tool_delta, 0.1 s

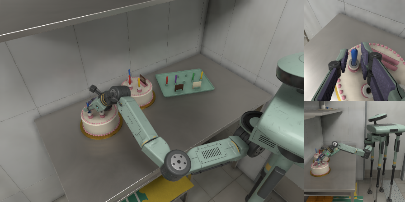R -307 738 782, -71 62 33, 42 0 91, 25. Base. Camera 897, 0 67 75, 100 0 0

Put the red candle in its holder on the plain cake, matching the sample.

R500500495
